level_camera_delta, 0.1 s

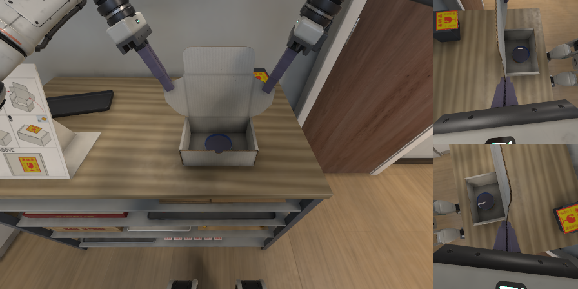R 144 246 431, -33 94 5, 35 8 93, 2. L -136 247 443, 40 91 -4, 8 -8 -99, 2. Base. Head 0 49. Camera 1252, 0 75 66, 100 0 0

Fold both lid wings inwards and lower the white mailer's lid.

R501500500501500500498 L501500498501496501498 B500500500 E501500
